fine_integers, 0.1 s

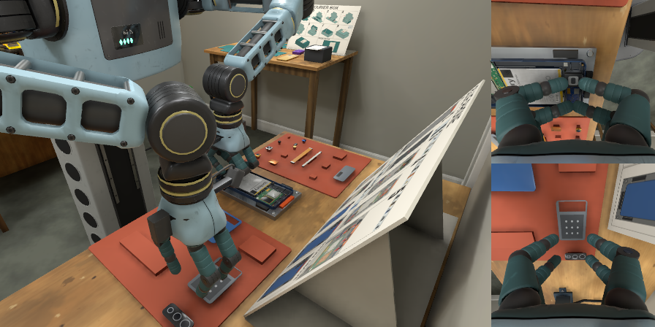R 427 -274 64, 0 0 -100, 97 -23 0, 39, tips 19 -28 131, 19 27 131, -19 27 131, -19 -28 131. L 312 17 14, 1 3 -100, -98 20 0, 11, tips 19 14 109, 19 -14 109, -19 -7 108, -19 6 108. Base. Camera 625 -497 405, -41 76 -51, 88 47 -2
42718,-27441,6365,-24612,-19510,28,3884,1858,-2762,13083,1857,2743,13083,-1857,2749,13068,-1857,-2755,13069,31190,1687,1417,-19636,24146,326,1143,1852,1392,10873,1857,-1371,10856,-1857,-657,10803,-1857,641,10826,0,0,0

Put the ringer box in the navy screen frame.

42722,-27438,6362,-24615,-19513,33,3847,1858,-2768,13079,1857,2753,13076,-1857,2759,13061,-1857,-2766,13062,31206,1687,1424,-19637,24141,323,954,1852,1392,10973,1857,-1271,10857,-1857,-657,10903,-1857,641,10927,-16,-6,0
